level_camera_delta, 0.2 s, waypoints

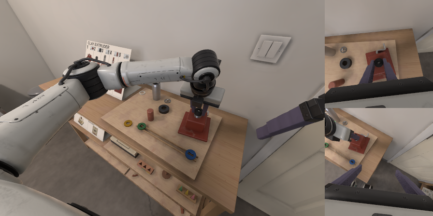R 292 221 157, 7 92 38, 98 0 -18, 128. L 156 350 386, 21 90 38, 88 0 -48, 32. Base. Head 21 41. Camera 462, 0 65 76, 100 0 0

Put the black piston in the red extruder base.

R500500500 L500502500500500500517 B500500500 E500500
